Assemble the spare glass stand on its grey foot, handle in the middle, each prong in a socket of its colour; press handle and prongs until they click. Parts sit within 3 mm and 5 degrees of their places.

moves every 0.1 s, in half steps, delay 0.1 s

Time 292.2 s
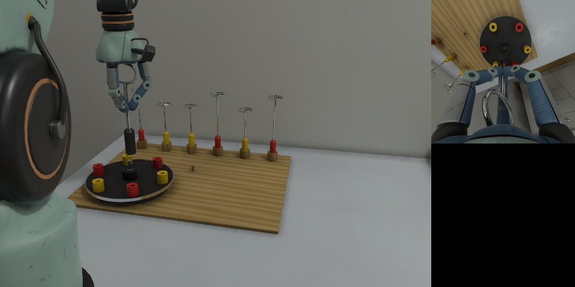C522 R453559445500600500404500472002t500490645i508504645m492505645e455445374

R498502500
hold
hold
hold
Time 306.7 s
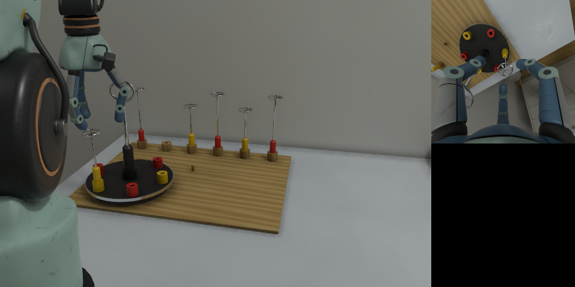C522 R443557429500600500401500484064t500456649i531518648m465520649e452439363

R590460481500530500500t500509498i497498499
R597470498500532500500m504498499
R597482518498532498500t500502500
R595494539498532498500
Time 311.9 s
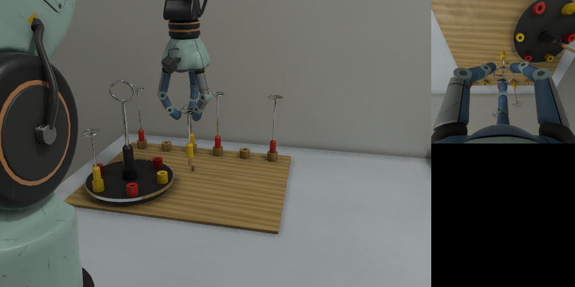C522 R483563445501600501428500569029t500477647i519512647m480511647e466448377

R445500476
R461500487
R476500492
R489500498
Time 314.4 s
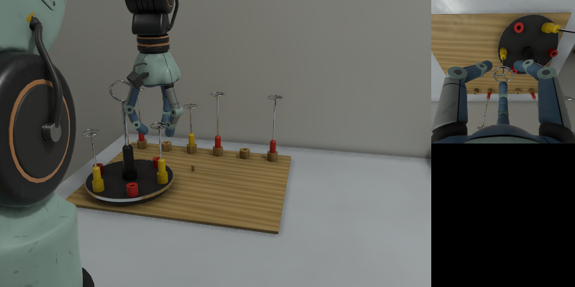C522 R470568440501600500428500569045t500469647i527515647m474515647e461446376

R500490498
R500480498
R498478500
R500482500500500502500t500506500i495497500m505497500
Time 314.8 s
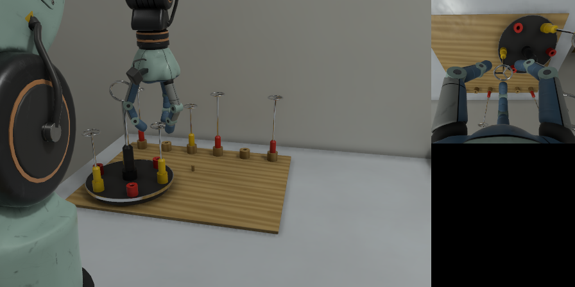C522 R470566440501600500428500569047t500469647i527516647m473516647e461446374

R500486500t500512500i489494500m510494500
R500492500t500512500i489494500m510494500
R500496500t500511500i489494500m511494500
Rt500506498i493496497m507496497
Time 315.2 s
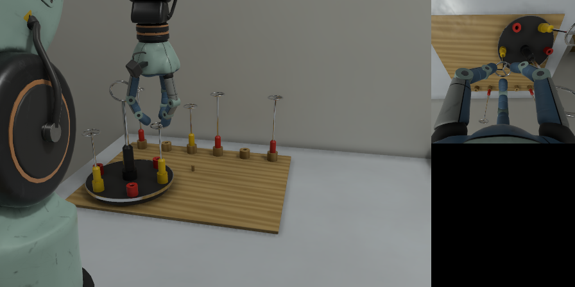C522 R470563440500600500428500569025t500480647i518511647m482511647e461445373

R500500500t500519491i477487486m523487486
R500504500t500505498i493496497m507496497
R500510500t500513493i484490490m516491490
R500514500t500494504i506504505m494504505
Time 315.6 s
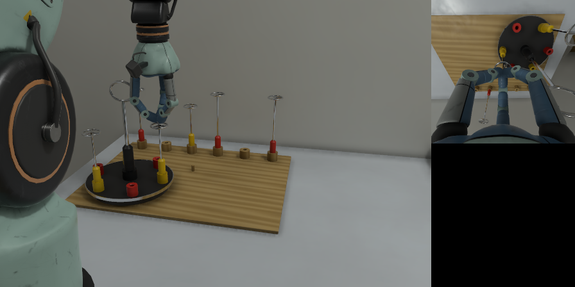C522 R470564440500600500428500569000t500491643i507504642m493504642e461445373

R500518500t500496502i503502503m496503503
R500520500t500494503i506504504m493504504
R500524500t500496502i507505504m494504504
R500528500t500496503i508506506m493506506
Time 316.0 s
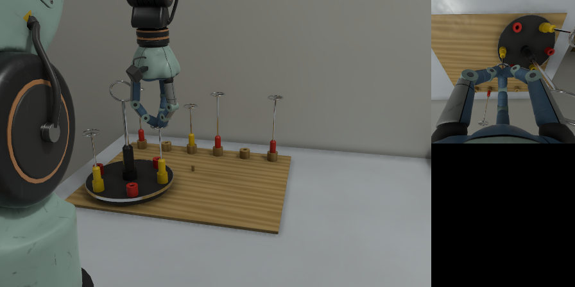C522 R470565440500600501428499569001t500489645i507502642m493503642e461445374

Rt500495503i509507507m491507507
Rt500499501i504504504m496504504
Rt500503499i498501501m502500501
Rt500503498i497500500m502500500
Rt500501500i500502502m499502502
R502516498t500499500i501503503m498503503
R502506498i502503503
R502494498i502503503m498503503
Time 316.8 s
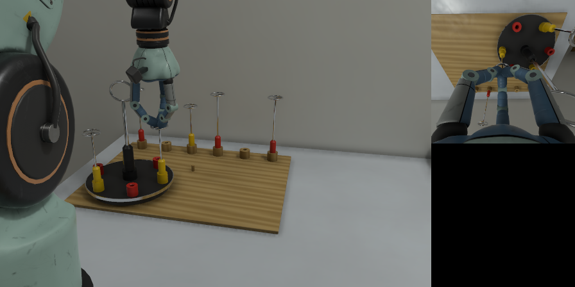C522 R470565440500600501428499569001t500490645i507502642m493502642e461445374

R502482498i503503502m497503502
R511470496t500495501i506504502m494504502
R523466494500502500500t500486502i513508502m487508502
R531470500t500481502i517510502m483510502
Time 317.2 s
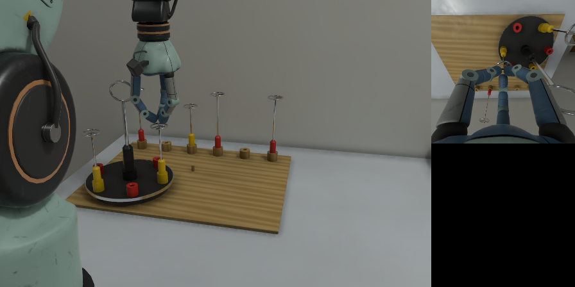C522 R471562439500600500428500569007t500488645i510506645m490506645e461444371

R534478516t500485501i514508501m486508501
R534488540500502500500
R529494566m496502500
R522502583500502500500i502501500
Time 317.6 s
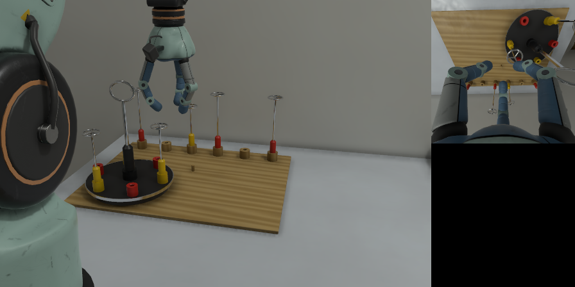C522 R478557443499600500429499570044t500469647i526515647m474515647e463445372

R513508593500502500500
R506514599500502498500
R502518599
R500522598502502500500
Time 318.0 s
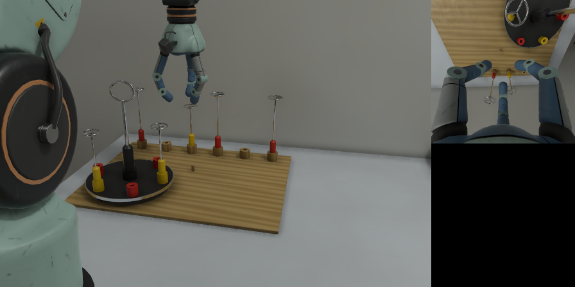C522 R482558463500600499430500571047t500469647i528516647m473516647e466456387

R499524594502504502500
R502528585
R504530573502502500500
R503528546
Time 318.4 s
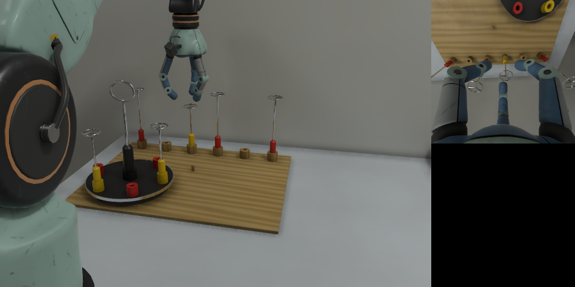C522 R482562481499600499431500573047t500469647i528516647m473516647e467473402

R500522522
R500510508
hold
hold
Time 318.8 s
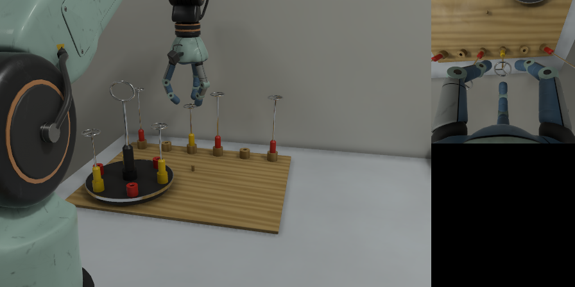C522 R482568490500600499432500573047t500469647i528516647m473516647e468482408

R500510502
R501520504
R501528504
R500532502t500506500i495498500m505497500
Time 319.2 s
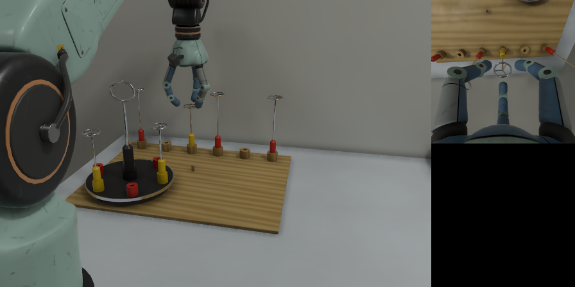C522 R482570491500600500432500573047t500469647i528516647m473516647e468483408

R500530500
R500522500t500506500i496497500
R500512500t500505500i496497500m505497500
Rt500502499i498499499m502499499
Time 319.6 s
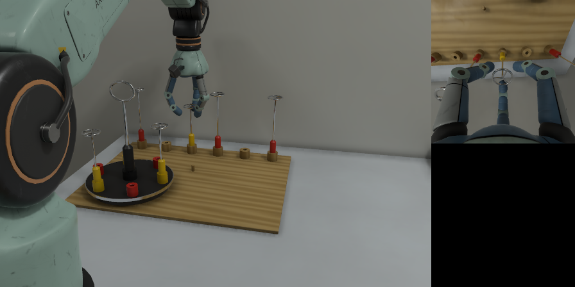C522 R482576491500600500432500573037t500474647i524514647m477513647e468485410

Rt500506498i494497498m506496498
Rt500502499i498499499m502499499
R500498500t500505499i495497499m505497499
R500496500i497498499
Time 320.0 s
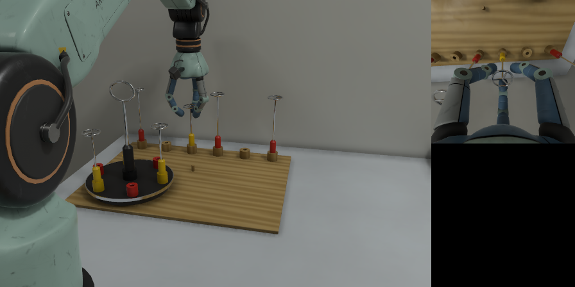C522 R482577491500600500432500573027t500480646i519511645m481511645e468485410

R500494500t500498501i501500501m499501501
R500490500t500496501
R500480500
R500470500
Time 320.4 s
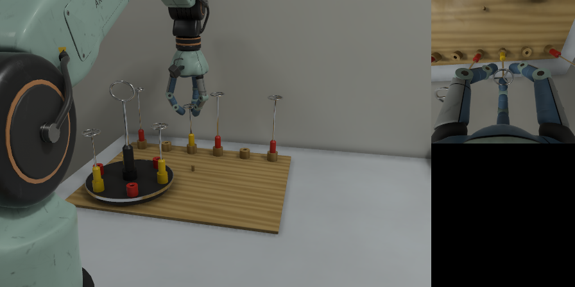C522 R482575491500600500432500573026t500479646i519510646m482510646e468485409

R500464500
R497462496
R488468488
R474476479
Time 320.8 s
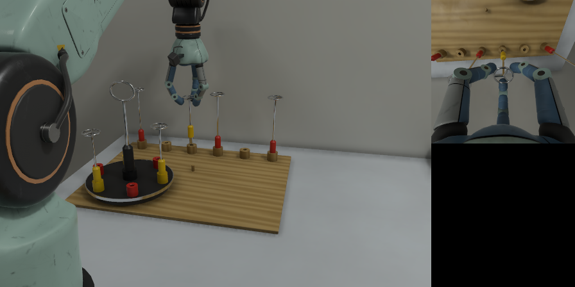C522 R482568491500600500432500573028t500478646i520511646m481511646e468482408

R455482464
R438486451
R428488442
R423492437
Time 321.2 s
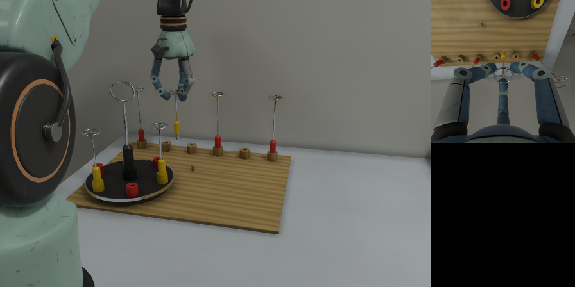C522 R473564483500600500432500573028t500478646i520511646m481511646e463471402

R421496438
R424498441
R435500449
R449500459
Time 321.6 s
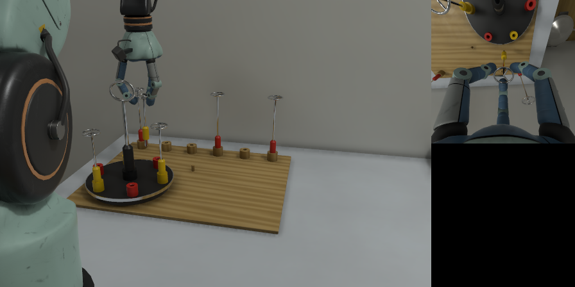C522 R456562470500600500432500573028t500478646i520511646m481511646e456459392

R466502472
R479502484
hold
hold
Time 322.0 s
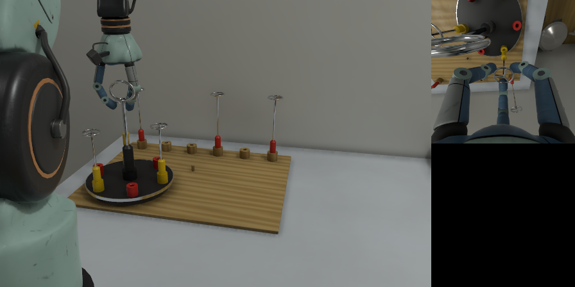C522 R448563463500600500432500573028t500478646i520511646m481511646e453455388

R500500500
hold
hold
hold
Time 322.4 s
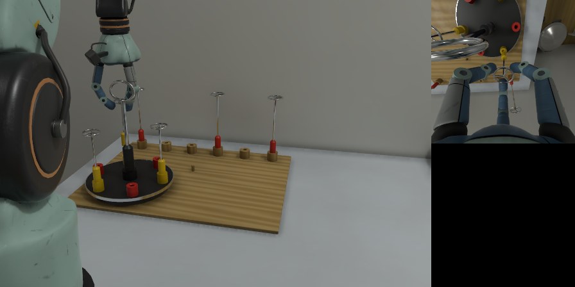C522 R447563463500600500432500573028t500478646i520511646m481511646e453455388

hold
R502502502
R504506501
R504510501
